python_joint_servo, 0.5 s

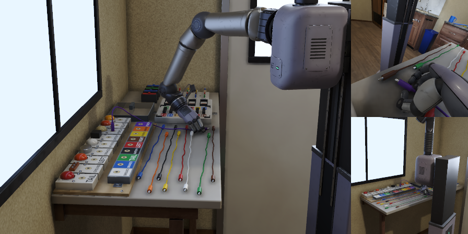R joints 95 53 0 65 -8 -75 -135, 235 -424 -8, -51 -8 -86, -15 99 0, 10, tips 15 23 90, 15 55 91, 5 36 62, -8 34 56. Torso joints 829. Base. Camera 586 1248 543, -14 -95 -28, -99 15 0
arm.servo_j([1.653, 0.930, 0.002, 1.130, -0.133, -1.311, -2.348])
arm.gripper.move(0.010)
arm.move_thumb(0.015, 0.023, 0.090)
arm.move_index(0.015, 0.055, 0.091)
arm.move_middle(0.005, 0.036, 0.062)
arm.move_ring(-0.008, 0.034, 0.056)
torso.move(0.829)
base.move(0.000, 0.000, 0.000)

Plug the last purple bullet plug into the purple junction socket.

arm.servo_j([1.648, 0.930, 0.004, 1.127, -0.131, -1.311, -2.349])
arm.gripper.move(0.004)
arm.move_thumb(0.015, 0.028, 0.090)
arm.move_index(0.015, 0.050, 0.091)
arm.move_middle(0.005, 0.037, 0.062)
